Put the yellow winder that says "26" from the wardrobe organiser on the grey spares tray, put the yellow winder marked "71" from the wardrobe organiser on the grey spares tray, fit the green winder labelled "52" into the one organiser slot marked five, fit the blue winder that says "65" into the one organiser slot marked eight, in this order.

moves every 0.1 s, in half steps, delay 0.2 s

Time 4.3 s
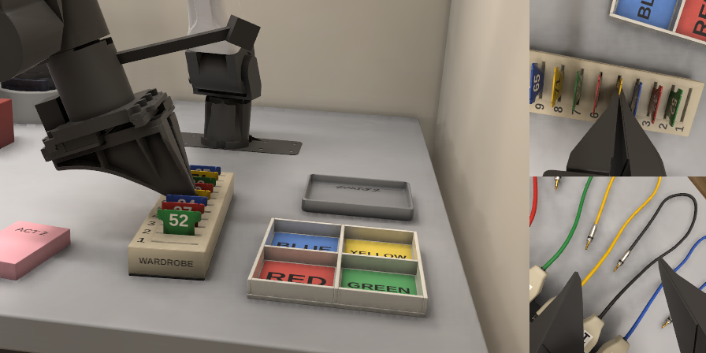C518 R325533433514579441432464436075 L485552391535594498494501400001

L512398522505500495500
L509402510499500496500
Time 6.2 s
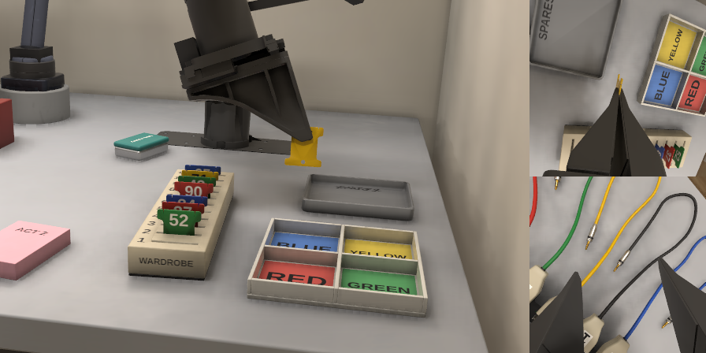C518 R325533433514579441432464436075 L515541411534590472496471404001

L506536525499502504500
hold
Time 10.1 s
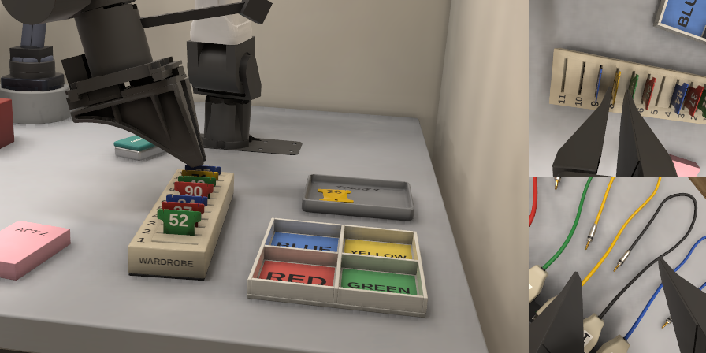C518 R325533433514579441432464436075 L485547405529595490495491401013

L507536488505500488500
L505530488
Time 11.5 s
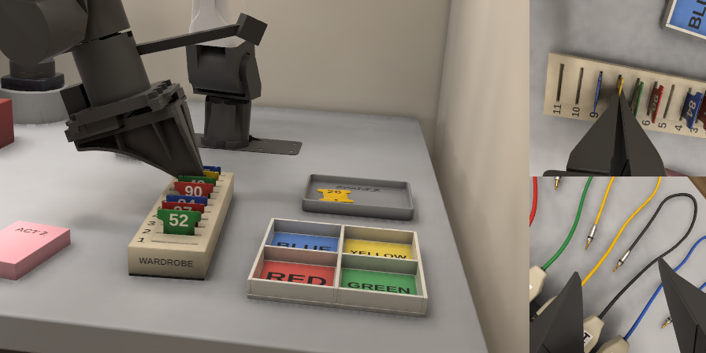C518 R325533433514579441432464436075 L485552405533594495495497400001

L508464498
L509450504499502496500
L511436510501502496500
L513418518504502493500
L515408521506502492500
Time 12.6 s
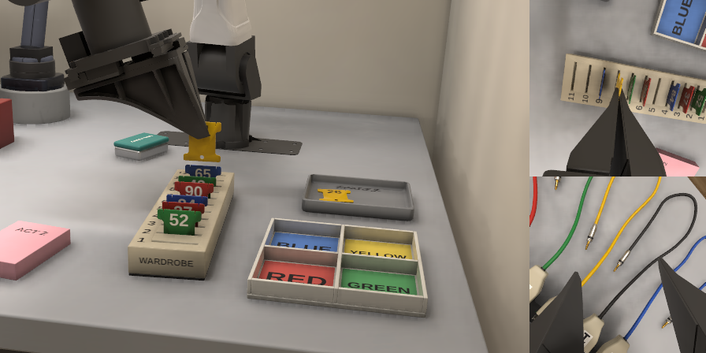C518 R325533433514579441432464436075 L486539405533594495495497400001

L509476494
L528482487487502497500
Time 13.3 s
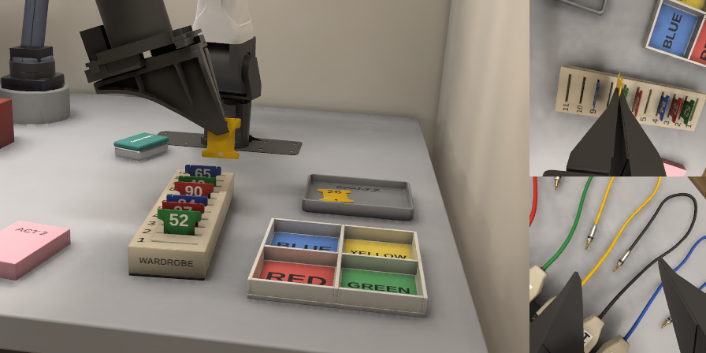C518 R325533433514579441432464436075 L493539405533594491498491400001

L643496502460492497500
L638500501458492498500
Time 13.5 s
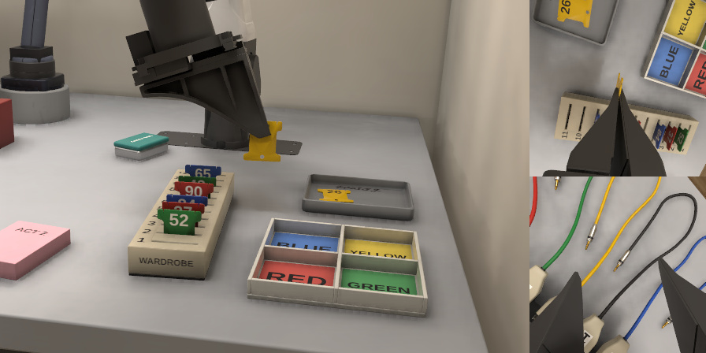C518 R325533433514579441432464436075 L506540407534593485503483402001

L628504493456494496500
L606514486458494496500
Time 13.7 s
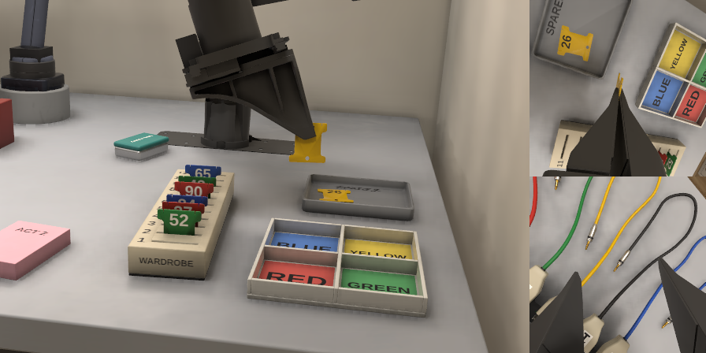C518 R325533433514579441432464436075 L518540410536591480509475404001

L568536502478496501500
L534556522498496507500
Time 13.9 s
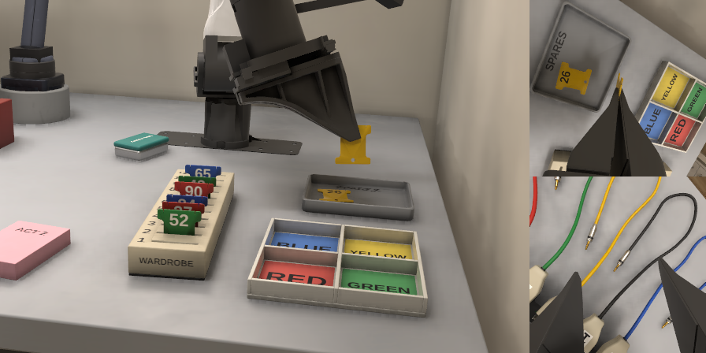C518 R325533433514579441432464436075 L527541412538589475514468406001

L510550524506498509500
hold
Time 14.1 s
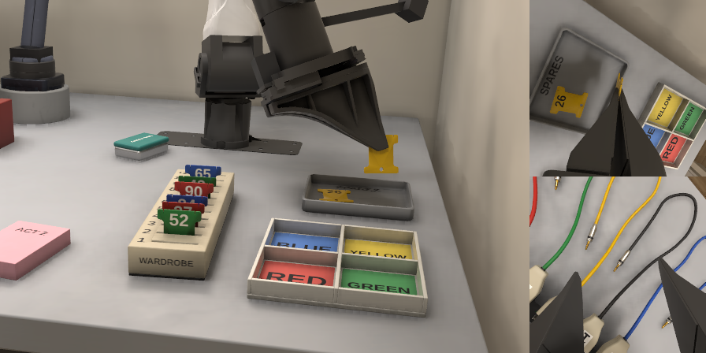C518 R325533433514579441432464436075 L532544414539588474516465408001

L496528507
hold
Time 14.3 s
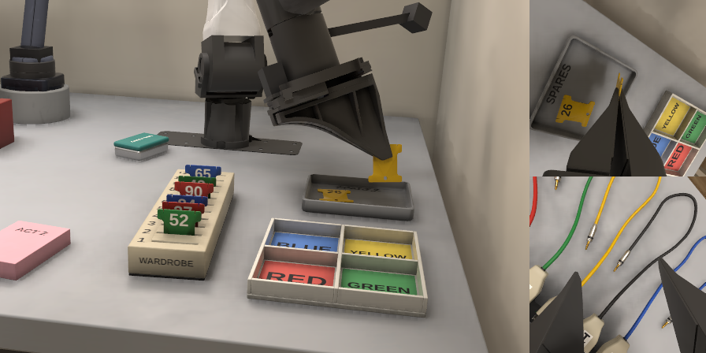C518 R325533433514579441432464436075 L532546416538589476518468407001

L496520501501502504500
L499524496499502502500
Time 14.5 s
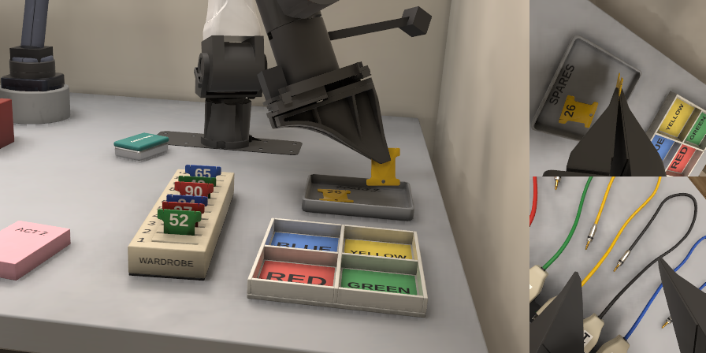C518 R325533433514579441432464436075 L532547416538590476518468407001

L500528490496502501500
L500536492
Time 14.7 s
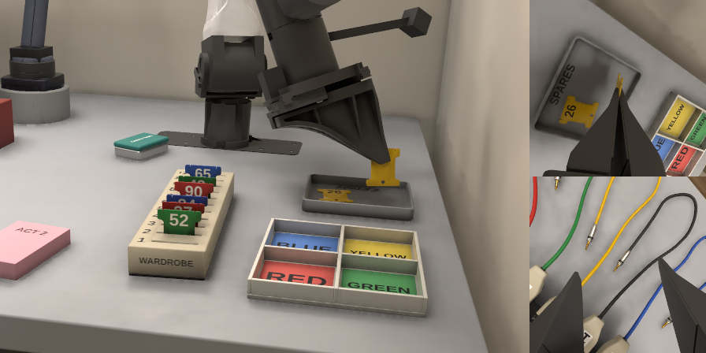C518 R325533433514579441432464436075 L532547416538590476518468407001

L499540496499502502500
L496538501501502504500
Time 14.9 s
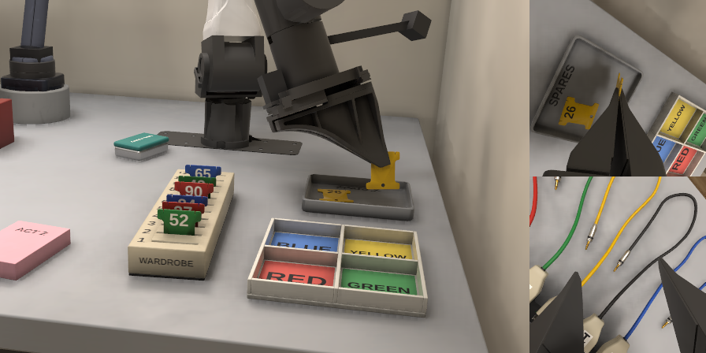C518 R325533433514579441432464436075 L532549416538589476518467407001

L497532503501502504540
L497524503501502504540
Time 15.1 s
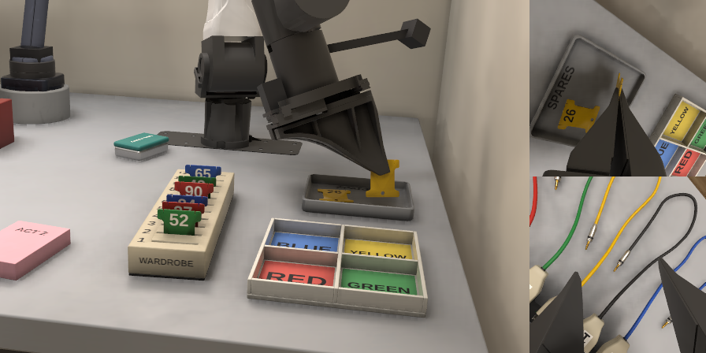C518 R325533433514579441432464436075 L532550416538589476518467407001

L496520501501502504540
L496516501501502504540
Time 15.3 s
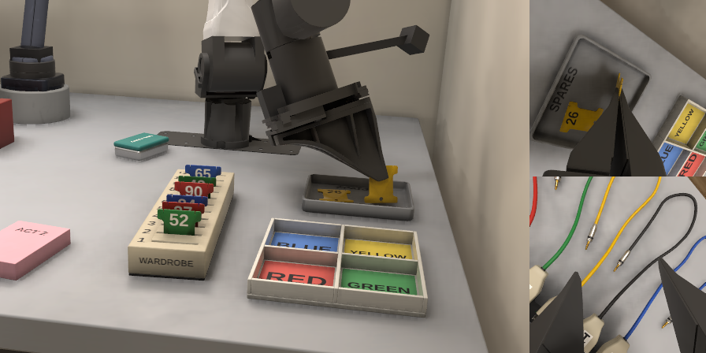C518 R325533433514579441432464436075 L532552416538590476518468407001

L496516499501502504540
L496516501501502504540
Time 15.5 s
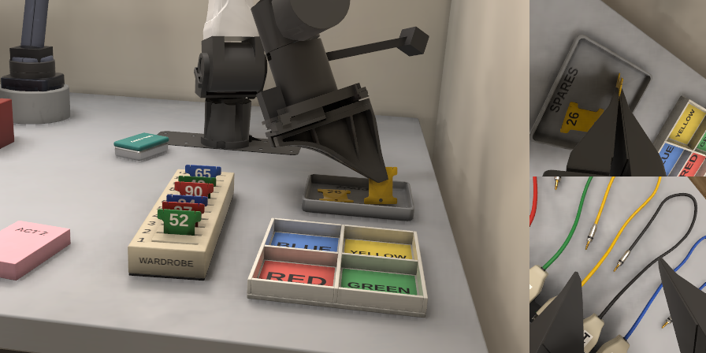C518 R325533433514579441432464436075 L532552416538590476518468407020

hold
hold
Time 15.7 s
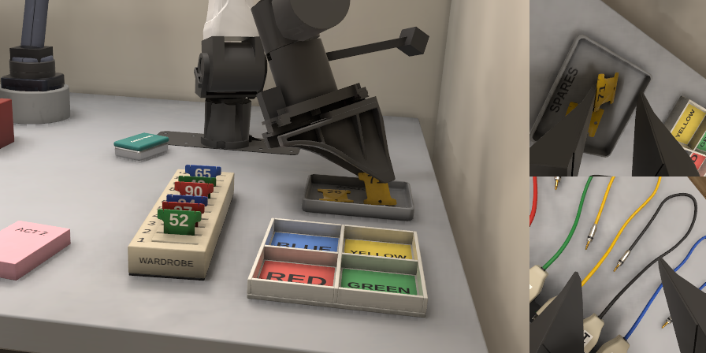C518 R325533433514579441432464436075 L532552416538590476518468407040

hold
hold
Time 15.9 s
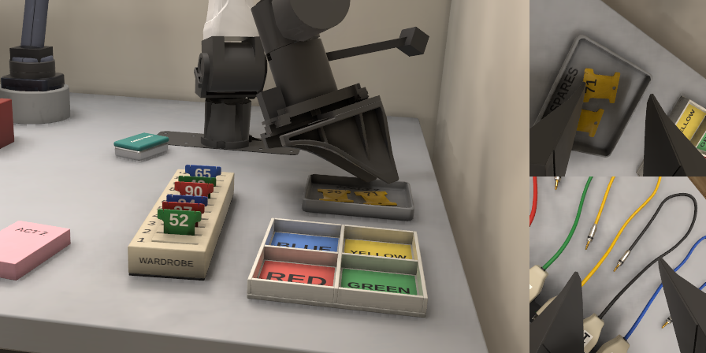C518 R325533433514579441432464436075 L532552416538590476518468407060

hold
L495484514506496501500
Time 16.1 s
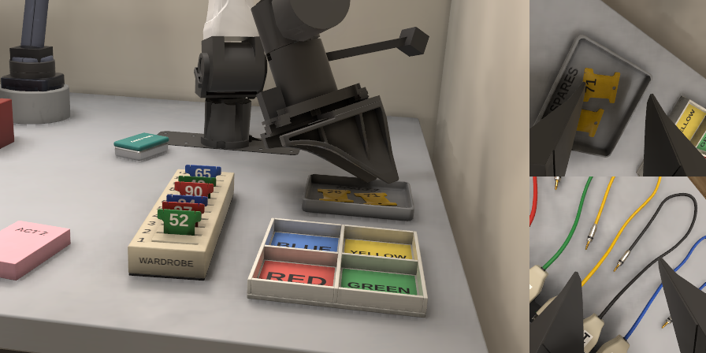C518 R325533433514579441432464436075 L532552416538590476518468407060

L491456523512492499460
L474436511516492498460
L455420484516492496460
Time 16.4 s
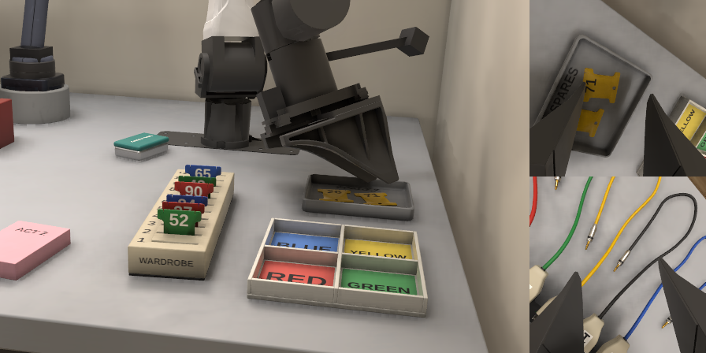C518 R325533433514579441432464436075 L532552416538590476518468407060

L430430449513500493500
L409458432515504494500
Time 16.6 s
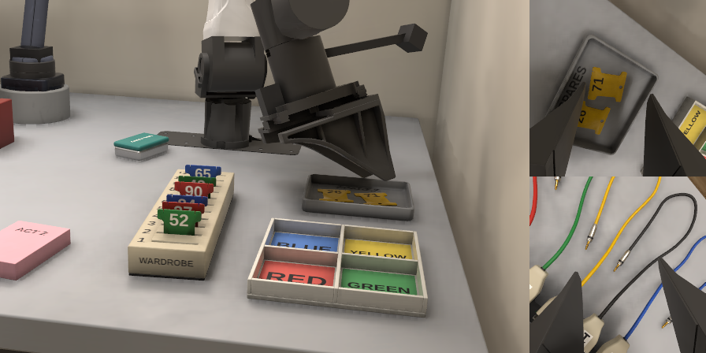C518 R325533433514579441432464436075 L530550418537591481519472406060

L396490431521506495475
L393502434526508496500
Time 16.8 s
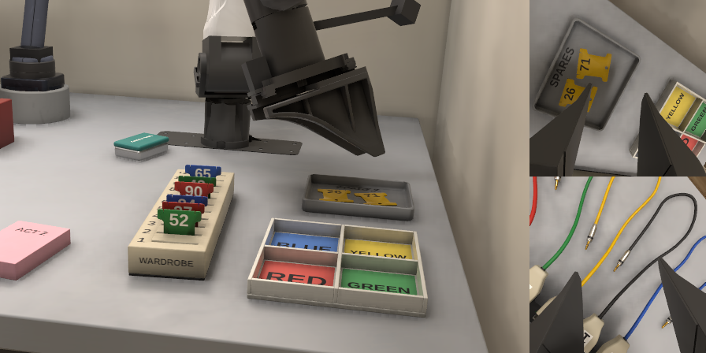C518 R325533433514579441432464436075 L524541410537590478516471406027

L395500431525508494500
L394498429523510494500
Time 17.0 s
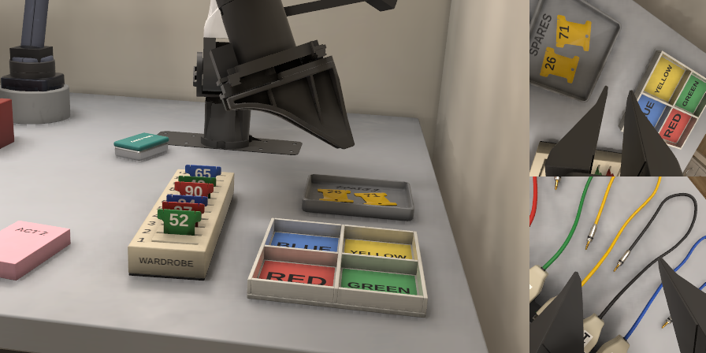C518 R325533433514579441432464436075 L515542403536591481511476404013

L391502432524512498500
L388508439525512502500
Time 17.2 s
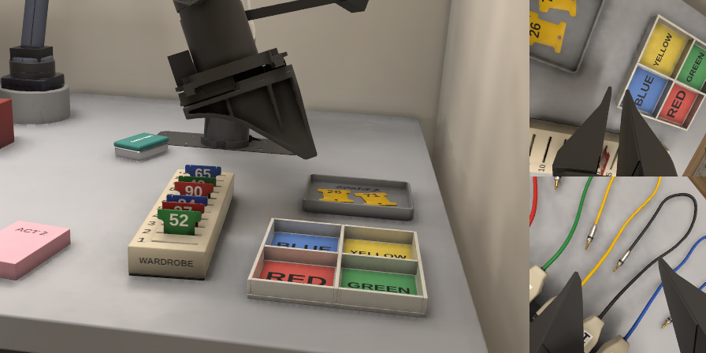C518 R325533433514579441432464436075 L506542396535592484507480402013

L395512441525512502500
L406516445521510503500
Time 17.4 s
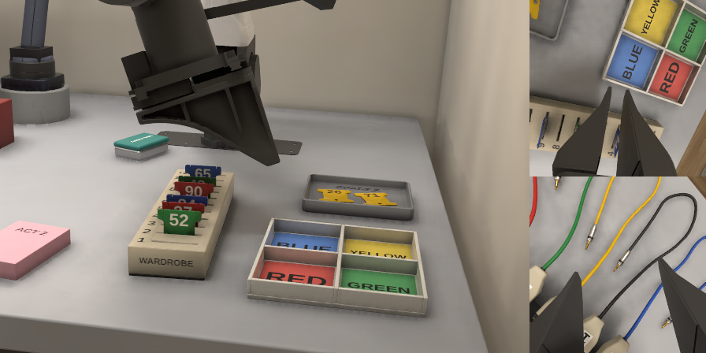C518 R325533433514579441432464436075 L497542389535593486502484401013

L430526459519508502500
L455534476
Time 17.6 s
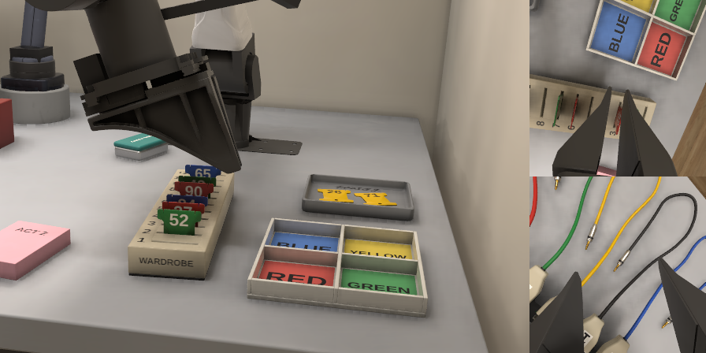C518 R325533433514579441432464436075 L491542384535593487499487401013

L476532494515502501500
hold
